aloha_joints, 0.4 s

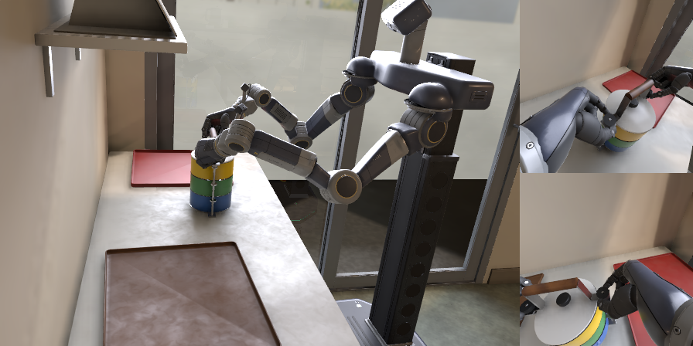R joints 42 46 -49 100 34 -70 67, 609 -167 194, 33 62 -71, 88 -47 0, 10, tips 14 29 124, 15 64 125, 6 44 64, -10 41 57, -21 40 52. L joints 11 63 -28 52 72 -78 4, 629 6 193, -33 -62 -71, -88 47 1, 11, tips 16 -28 124, 16 -65 125, 6 -44 63, -10 -41 57, -21 -41 52. Torso joints 563. Base. Camera 888 1340 706, -27 -89 -37, -96 26 9
[0.183, 1.097, -0.484, 0.913, 1.257, -1.362, 0.073, 0.12, 0.016, -0.028, 0.124, 0.016, -0.065, 0.125, 0.006, -0.044, 0.063, -0.010, -0.041, 0.057, -0.021, -0.041, 0.052, 0.739, 0.799, -0.862, 1.742, 0.588, -1.223, 1.161, 0.11, 0.014, 0.029, 0.124, 0.015, 0.064, 0.125, 0.006, 0.044, 0.064, -0.010, 0.041, 0.057, -0.021, 0.040, 0.052, 0.563, 0.000, 0.000, 0.000]

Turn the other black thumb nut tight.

[0.079, 1.307, -0.453, 0.467, 1.385, -1.518, -0.308, 0.00, 0.016, -0.032, 0.123, 0.016, -0.062, 0.124, 0.006, -0.044, 0.063, -0.011, -0.042, 0.056, -0.021, -0.041, 0.052, 0.642, 0.772, -0.900, 1.822, 0.241, -1.360, 1.515, 0.00, 0.015, 0.033, 0.123, 0.016, 0.060, 0.124, 0.006, 0.045, 0.063, -0.010, 0.042, 0.056, -0.021, 0.042, 0.051, 0.563, 0.000, 0.000, 0.000]
